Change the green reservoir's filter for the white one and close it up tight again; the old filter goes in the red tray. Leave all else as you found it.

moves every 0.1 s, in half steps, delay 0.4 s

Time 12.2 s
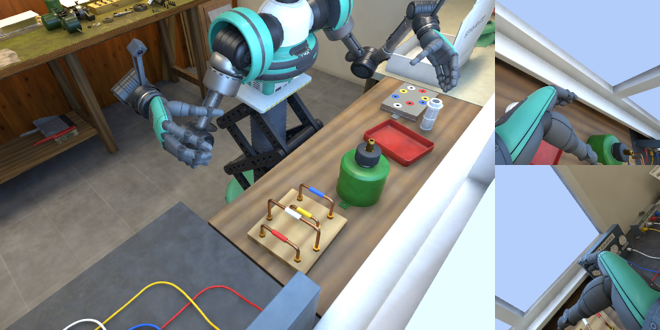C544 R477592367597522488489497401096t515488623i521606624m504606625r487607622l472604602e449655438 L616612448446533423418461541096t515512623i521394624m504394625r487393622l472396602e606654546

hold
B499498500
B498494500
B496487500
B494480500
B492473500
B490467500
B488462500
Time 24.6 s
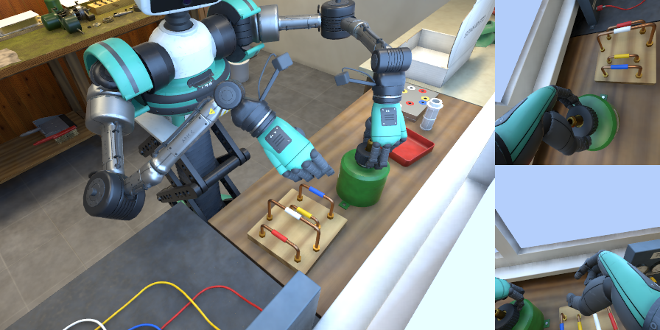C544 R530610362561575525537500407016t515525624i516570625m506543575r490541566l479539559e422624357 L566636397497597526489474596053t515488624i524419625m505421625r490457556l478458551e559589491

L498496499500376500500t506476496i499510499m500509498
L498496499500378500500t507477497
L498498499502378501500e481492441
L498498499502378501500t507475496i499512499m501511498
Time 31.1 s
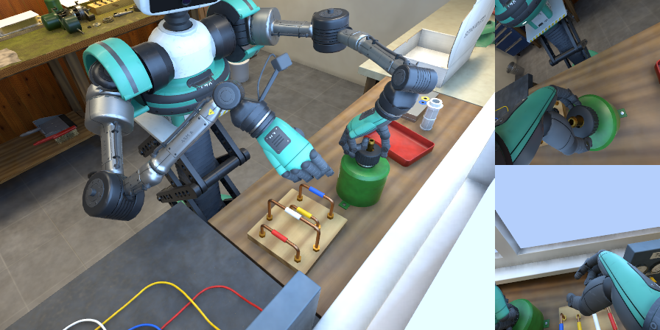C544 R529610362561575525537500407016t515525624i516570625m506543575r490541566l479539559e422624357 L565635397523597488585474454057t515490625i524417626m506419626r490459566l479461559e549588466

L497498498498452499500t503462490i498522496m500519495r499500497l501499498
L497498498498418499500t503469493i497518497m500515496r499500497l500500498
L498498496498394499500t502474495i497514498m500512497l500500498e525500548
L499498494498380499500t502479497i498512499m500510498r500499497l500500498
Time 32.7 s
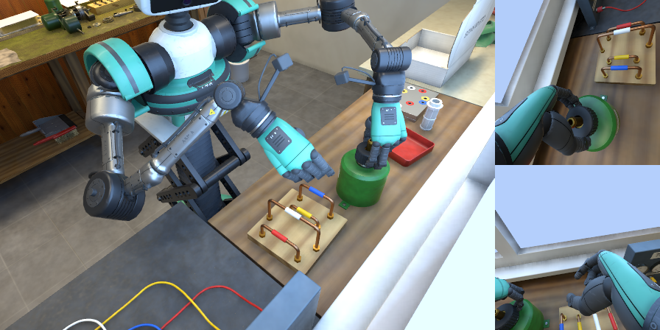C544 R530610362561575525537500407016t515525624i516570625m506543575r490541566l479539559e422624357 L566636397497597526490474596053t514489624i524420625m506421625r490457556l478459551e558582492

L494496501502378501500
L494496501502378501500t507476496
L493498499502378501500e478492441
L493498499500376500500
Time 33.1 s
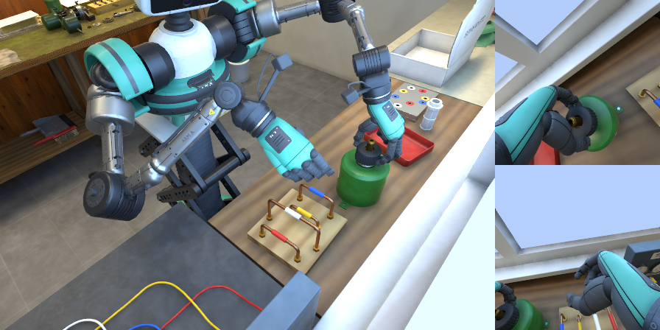C544 R530610362561575525537500407016t515525624i516570625m506543575r490541566l479539559e422624357 L566636397479597515421474556053t513488624i523420626m506420625r490457556l478459551e556576490

L491498498500376500500t506473495i498516498m500514497e475500439
L493498497500378503500t506472494i498518497m500515496e475506442
L493498497500382503500t505471494m500516496
L494498495499400502500
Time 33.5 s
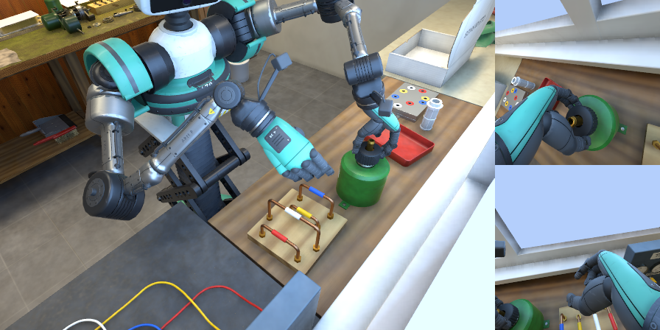C544 R529610362562575524537500407016t515525624i516570625m506543575r490541566l479539559e422624357 L566635398475597494406474479054t514488624i524419625m506419625r490457556l478459551e552573481

L495498496499426502500
L498498496499458502500t503472494i498519497
hold
hold
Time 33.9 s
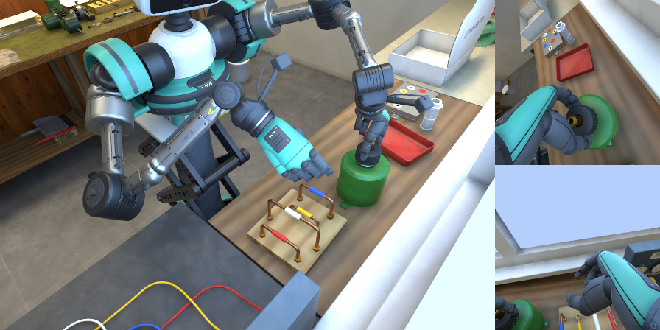C544 R529610362562575524537500407016t515525624i516570625m506543575r490541566l479539559e422624357 L565635398488597478452475416053t516487624i523418625m506419625r490457556l478459551e548573470

Lt501472494i499519497
hold
Lt500486498i499509499m500508498
Lt501500500i499500500m500501500
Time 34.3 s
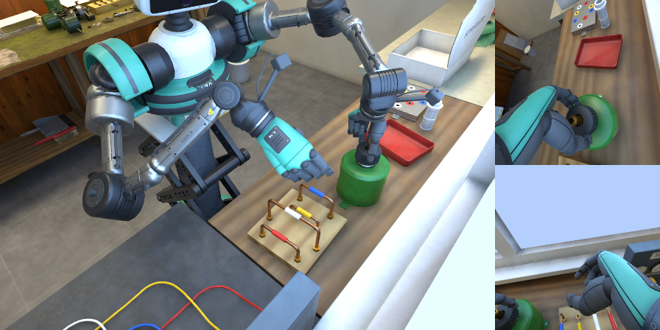C544 R529610362562575524537500407016t515525624i516570625m506543575r490541566l479539559e422624357 L565635398496597476484475404053t517487624i523418625m506419625r490457556l478459551e546576466

Lt500501500i500499500m500499500
Lt500502500i500499500m500499500
Lt500502500i500499500m500499500
Lt500503500i500498500m500498500
Lt500508500i500493500m501493500r500502504l500500502
Lt499507500i500492500m501492500r500501503l500501503
Lt498504500i500496500m501495500r500502507l501502506
Li500501500m501500500r500500504
L499500502500512500500i500504500m500502500r500500504l500500503
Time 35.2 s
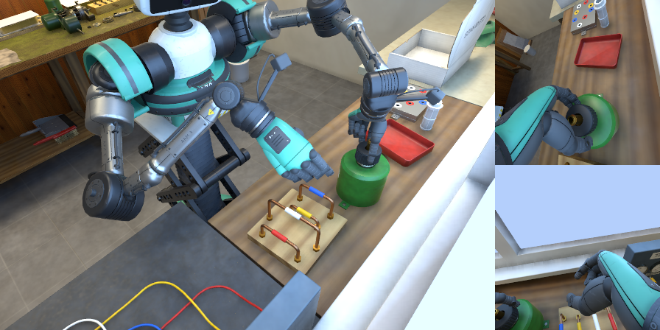C544 R529610362562575525537500407016t515525624i516570625m506543575r490541566l479539559e422624357 L565635397496597475484475405062t517490624i523413625m505415625r490457556l478459551e547576467

L500500500500534500500r500500502l500500502
L503498500500566500500r500500502l500500502e505482522
L504498498498596499500
L504498498500614500500r500501501
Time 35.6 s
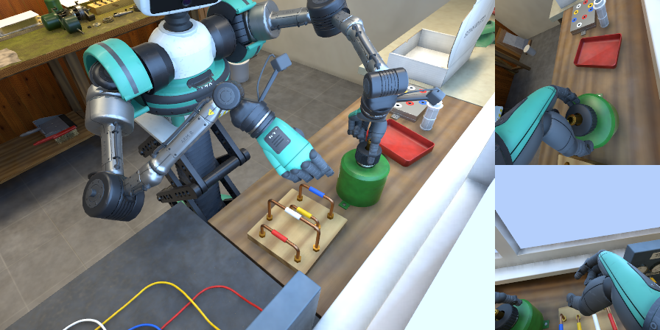C544 R529610362562575525537500407016t515525624i516570625m506543575r490541566l479539559e422624357 L565635397495597475483474405072t515496624i523408625m507409625r490459563l479461557e547576467

L502498497500620500500e520490549
L504498495500622500500r500501501
L502498494500622500500
R500498500 L499498494500622497500e520504555
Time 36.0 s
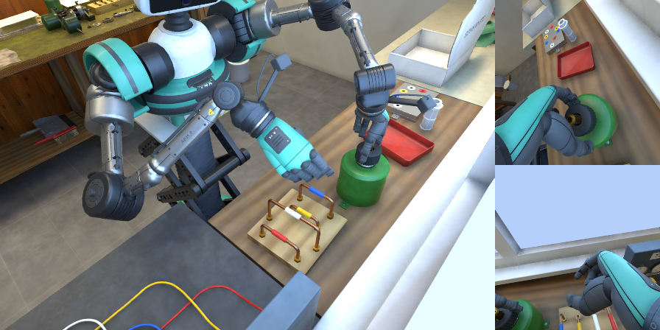C544 R529610362562575525537500407016t515525624i516570625m506543575r490541566l479539559e422624357 L565635397484597480439474425070t515496624i523411625m506410625r490459565l478461559e548573470

L498500496498622499500
L498498496500622500500
L497502498500622500500e516524541
L495500496500622500500
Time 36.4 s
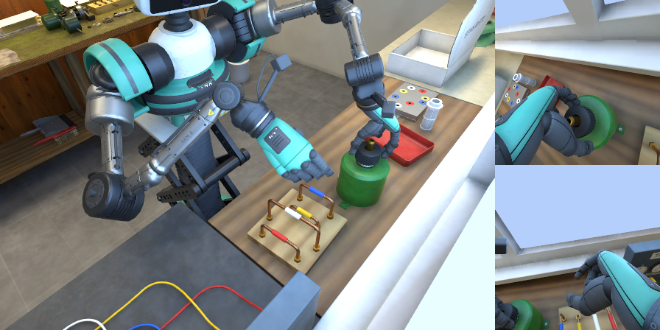C544 R529610362562575525537500407016t515525624i516570625m506543575r490541566l479539559e422624357 L565635397474596499404474495070t515496624i523411625m506410625r490460566l479461559e552573481

L497500498500620500500
L497498498500620500500e509532502
L494500501500622500500
L496500502500622500500
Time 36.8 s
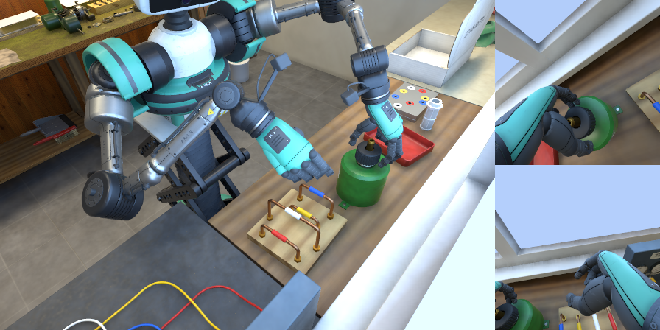C544 R529610362562575525537500407016t515525624i516570625m506543575r490541566l479539559e422624358 L565635397482597519432474569070t515496624i523411625m506410625r490460566l479461559e556576489

L495502503500622500500e498526468
L495502503500622500500
L495500503500624500500
L496500505500624500500
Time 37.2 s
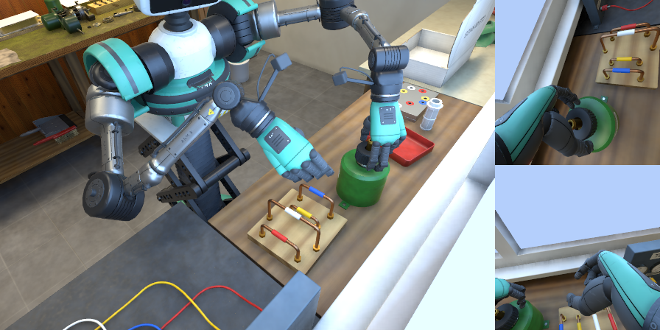C544 R529610362562575524537500407016t515525624i516570625m506543575r490541566l479539559e422624357 L565635397501596526505474596070t515496624i523411625m506410625r490460566l479461559e557582491

L496500505500624500500e479506437
L498500506501622498500
L501498506501622498500
L501498506500610500500
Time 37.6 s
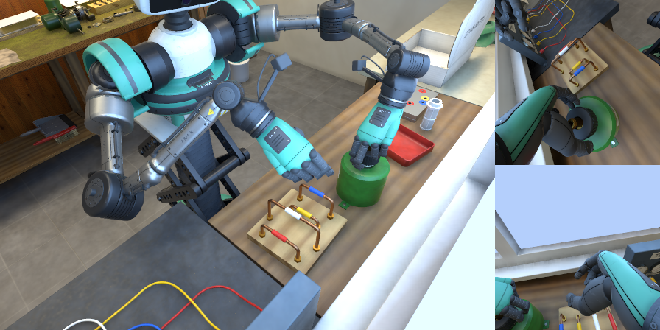C544 R529610362562575525537500407016t515525624i516570625m506543575r490541566l479539559e422624358 L564635397520597517575474561070t515496624i523411625m506410625r490460566l479461559e556587483

L500500503500588500500e480496464
L500500503501556498500
L502498501501526498500
hold
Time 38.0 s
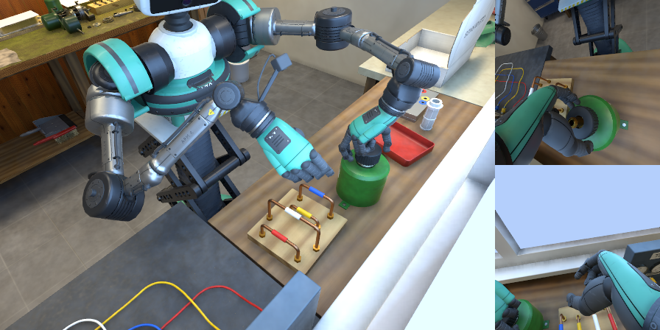C544 R529610362562575525537500407016t515525624i516570625m506543575r490541566l479539559e422624357 L564635397525597496595474485070t515496624i523411625m506410625r490460566l479461559e552589471

hold
hold
Lt500494500i500506500m500506500
Lt500489500i500511500m500511500
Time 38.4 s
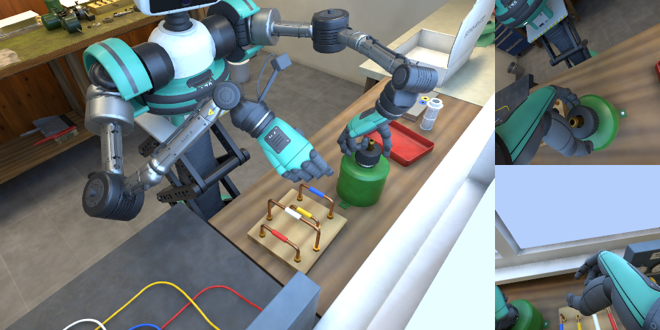C544 R529610362562575525537500407016t515525624i516570625m506543575r490541566l479539559e422624357 L564635397523597488585474454070t515496624i523411625m506410625r490460566l479461559e549588466

Lt500493500i500507500m500508500
Lt500488499i500505500m500505499r500500499
Lt502472495i499512499m500510497r500500497l500500498
Lt504456487i499521496m500518494
L497500500500488500500t504455486i498523496m500519494r500500497l501499497
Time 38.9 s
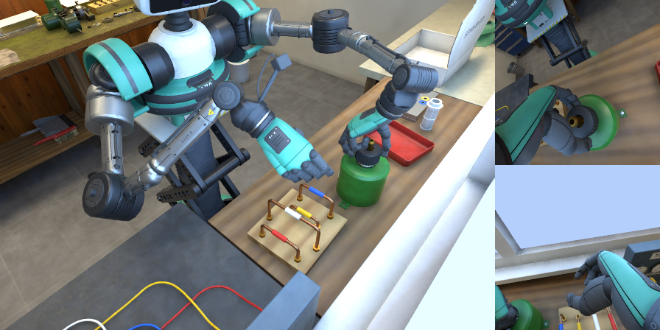C544 R529610362562575525537500407016t515525624i516570625m506543575r490541566l479539559e422624357 L565635397523597488585474454057t515490624i523418625m506418626r490460566l479461559e549588466

L497498500500466500500t504455486i498526495m500522494r500500497
L496498499498436499500t504459488i498523496m499520495l501499498e516500525
L497498498498406499500t505464491i498519497m499517496r500500497l500500498
L498498496498384499500t505470493i498515498m499513497l500500498e527496555
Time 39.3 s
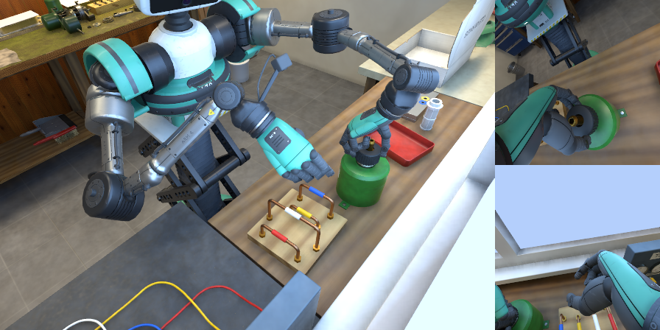C544 R529610362562575525537500407016t515525624i516570625m506543575r490541566l479539559e422624357 L565635397523597488585474454052t515486624i524419625m506420625r490460563l478461557e549588466

L499498494498376499500t505476496i498512499m500510498r500500497l500500498
L499498494498376499500t504481497i499509499m500507499l500499498
L500498497498378499500t504483498i499508499m500505499r499499498l500499498e522488566
L500498497498376499500t503484498l500499498
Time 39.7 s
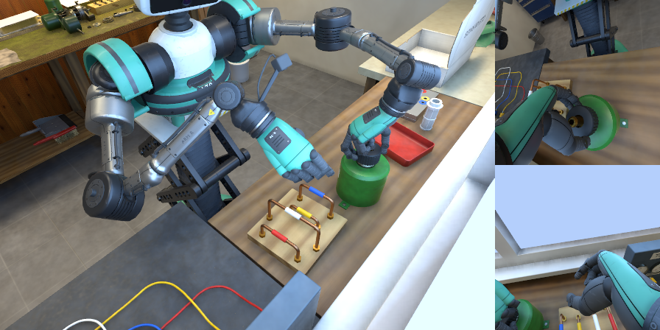C544 R529610362562575525537500407016t515525624i516570625m506543575r490541566l479539559e422624357 L565635397526597500597474500052t513487624i524420625m506421625r491460560l479460554e551588470

L500498497498376499500t504480497i499510499m500507499
L501496498497376500500t505471495i499513498m500511498r500498499e506472543
L500496500497378500500t506467493i499515498m500513497
L498496499499378502500t506467493i499516498e497462520
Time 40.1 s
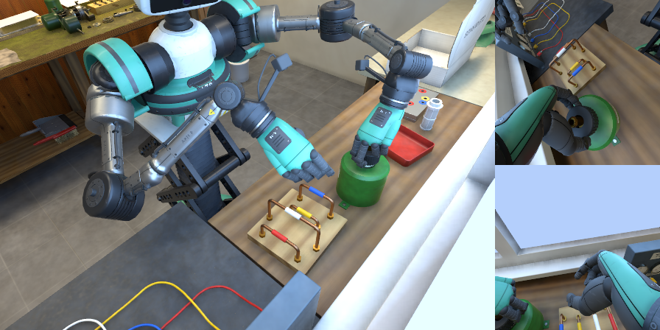C544 R530610362561575525537500407016t515525624i516570625m506543575r490541566l479539559e422624357 L565635397518596520565473571054t514488624i523419625m506420625r490459557l478459552e556587482

L498496499500376500500
L498496499500376500500t507469494e487458487
L496496499500376500500
L496496499500378500500t508472494i499514498m500511497
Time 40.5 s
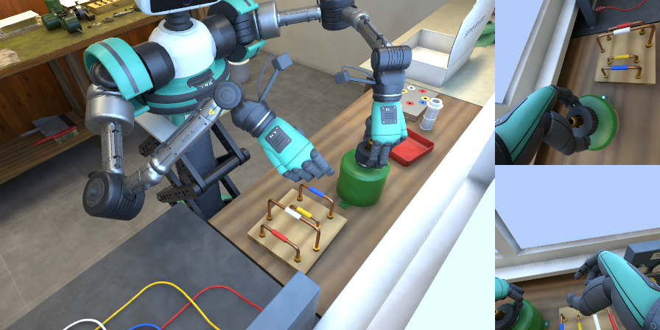C544 R530610362562575525537500407016t515525624i516570625m506543575r490541566l479539559e422624357 L566635397497597526490474596052t513488624i523420625m506420625r490458556l478458551e558582491

L496498499500378500500t508474495i499513498e482478455
L496498499500376500500t508476496m500511498
L494498498500376500500m500510498e476484440
L494498498502376501500t508477496
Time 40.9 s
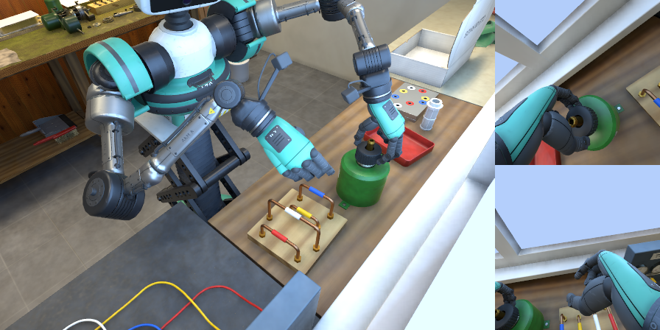C544 R530610362562575525537500407016t515525624i516570625m506543575r490541566l479539559e422624357 L566635397479597515421474556052t512487624i524420625m506420625r490457556l478458551e556575491

L494498498500378503500
L494498498499376502500t508476496i498514498m500512498e477506443
L493498497500376500500t507474495i498516498m500513497
L494498495500388500500t506472494i499517498m501514497
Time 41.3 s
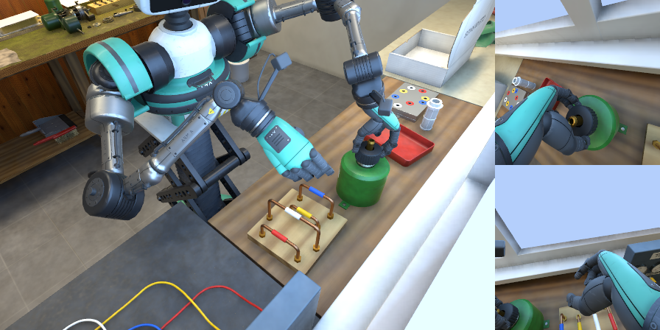C544 R529610362562575524537500407016t515525624i516570625m506543575r490541566l479539559e422624358 L566635398475597494406475479053t513487624i523419625m505420625r490457556l478458551e552572482

L495498496499412502500i499518498m501514497
L497500498497442500500i499519497
L500500497
L501500496499492502500t503473494
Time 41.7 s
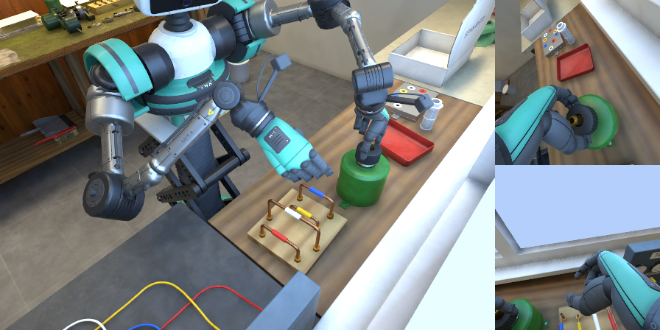C544 R529610362562575524537500407016t515525624i516570625m506543575r490541566l479539559e422625357 L565635398488597478452475416052t516486624i523418625m505419625r490457556l478458551e548573471

hold
hold
Lt502480497i499513499m500511498
Lt501493500i500505500m500504500
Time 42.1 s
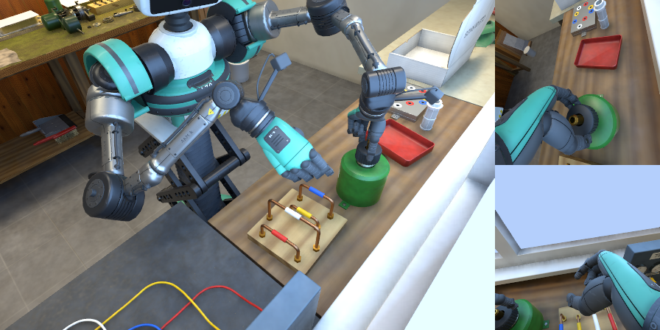C544 R529610362562575524537500407016t515525624i516570625m506543575r490541566l479539559e422625357 L565635398496597476483475405052t517486624i523418625m506419625r490457556l478458551e546575467

Lt500501500i500499500m500499500
Lt500501500i500499500m500499500
L501500498t500502500i500499500m500498500
Lt501502500i500499500m500498500
Lt500507500i500495500m500495500r500501501l500501501
Lt499508500i500492500m501492500r500503503
Lr500502506l500502505
Li500499500m501498500l500501504
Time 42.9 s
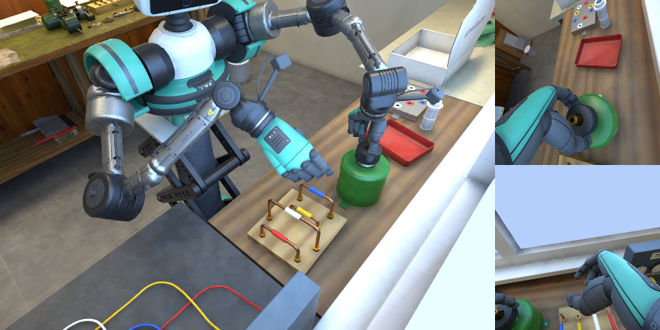C544 R529610362562575525537500407016t515525624i516570625m506543575r490541566l479539559e422625357 L565635397495597475483475405058t516488625i523415625m505416626r490457556l478458551e546575466

L500498500500504500500i500503500m500501500r500500503l501502504
L500498500500522500500r500500502l501501504
L501498498498548499500r500500502e504486514
L503500500498582499500r500500502
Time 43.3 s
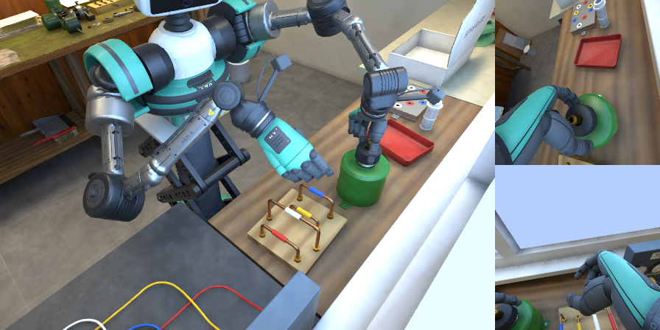C544 R529610362562575525537500407016t515525624i516570625m506543575r490541566l479539559e422625357 L565635397495597475483475405073t516496625i523407625m506409626r490460560l478460554e546575467

L504498498500606500500t500499500r500500502e513480538
L504500498500618500500r500500502l500500501
L504498495500622500500
L502498494500622500500e520494555
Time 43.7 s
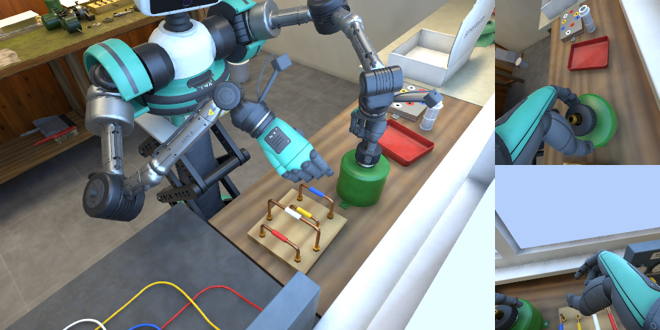C544 R529610362562575525537500407016t515525624i516570625m506543575r490541566l479539559e422624357 L565635397490597476463474411071t515496625i523410625m506410626r490460564l479461559e547575468

L501498496501622498500
L498498496500622497500
L497502498500622500500e520518552
L498500496500622500500
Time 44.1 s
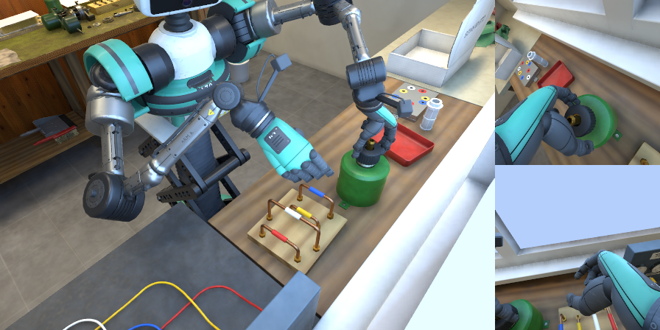C544 R529610362562575525537500407016t515525624i516570625m506543575r490541566l479539559e422625357 L565635397475596491410474465071t515496625i523410625m506410626r490460566l479461560e550572477

L498498496500620500500
L495498496500620500500e513528526
L496500499500622500500
L496500499500622500500
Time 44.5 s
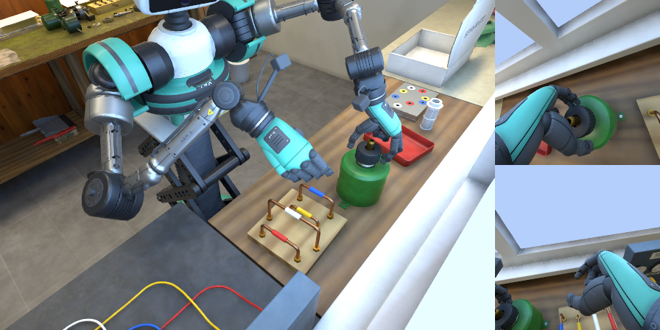C544 R529610362562575525537500407016t515525624i516570625m506543575r490541566l479539559e422624358 L565635397477597512414474544071t515496625i523410625m506410626r490460566l479461560e554573487

L496502502500622500500e505534484
L496502502500622500500
L496500502500622500500
L495500503500622500500e492522450
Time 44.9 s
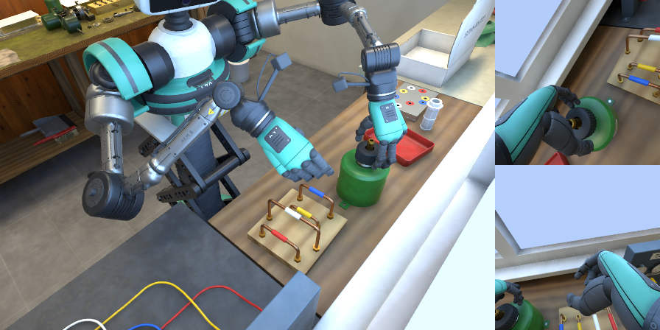C544 R529610362562575525537500407016t515525624i516570625m506543575r490541566l479539559e422624357 L565634397494597525475474593071t515496625i523410625m506410626r490460566l479461560e557579492

L495500503500624500500
L495500503500624500500
L496500505501622498500e477504433
L498500506501622498500
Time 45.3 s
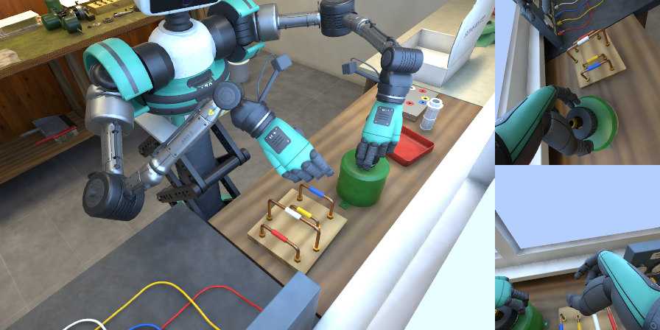C544 R529610362562575525537500407016t515525624i516570625m506543575r490541566l479539559e422624357 L565634397514597522552474581070t515496625i523410625m506410626r490460566l479461560e557586487

L501498506501618498500
L501500506502600501500e477498456
L502500504501574498500
L500500503501540498500
